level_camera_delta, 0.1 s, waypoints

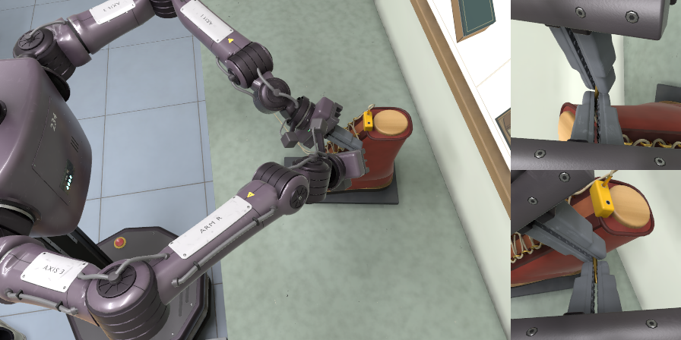R 145 830 516, 52 62 59, 84 -52 -19, 3. L 147 830 544, 83 47 -31, -49 87 3, 3. Base. Camera 1103, -7 86 51, 100 8 0

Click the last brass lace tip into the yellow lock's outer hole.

R501499500500500500497 L500500500500500500509 B500500500
